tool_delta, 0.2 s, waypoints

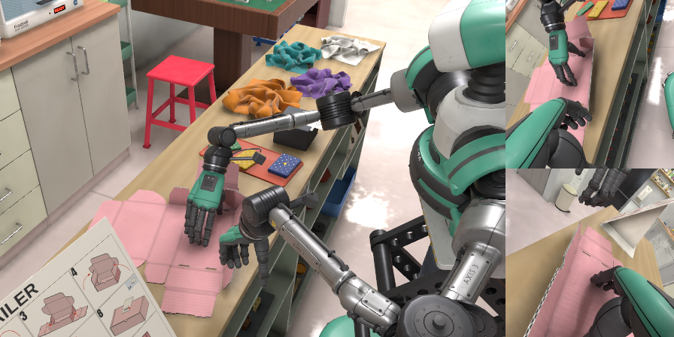R -56 859 917, -1 100 -3, -27 -3 -96, 96, tips 15 -15 122, 21 106 124, 5 106 124, -13 107 122, -27 101 104. L 40 767 697, 13 96 -23, 47 -26 -84, 70, tips 15 -4 124, 21 -90 125, 4 -89 126, -12 -90 122, -27 -92 108. Base. Camera 873, 3 59 80, 100 -5 0

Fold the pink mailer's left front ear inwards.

R501498513503501500499t500502501i500501500m499501502r500500500l499503498 L498499500500500500501t500501500i501500500m500500499r500500500l500500500 B500500500
